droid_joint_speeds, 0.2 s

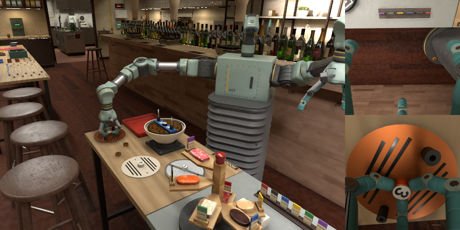R joints 97 74 -121 69 -102 81 -144, 426 -623 794, -1 0 -100, 40 -92 0, 24, tips 0 -21 132, 16 9 132, -18 10 132. L joints 127 44 -108 71 -119 135 -115, 527 362 1141, 0 0 -100, 0 -100 0, 142, tips 0 82 147, 71 -41 147, -71 -41 147. Torso joints 305. Base. Camera 1375 259 1411, -82 -43 -37, -46 89 0

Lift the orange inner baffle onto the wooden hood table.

[-0.10, -0.04, 0.02, -0.07, 0.07, -0.09, -0.01, 0.93, 0.000, -0.034, 0.014, 0.044, 0.025, 0.031, -0.045, 0.025, 0.031, 0.00, -0.01, 0.00, -0.01, 0.00, 0.00, 0.00, 0.00, 0.000, 0.000, 0.000, 0.000, 0.000, 0.000, 0.000, 0.000, 0.000, 0.000, 0.000, 0.000, 0.00]
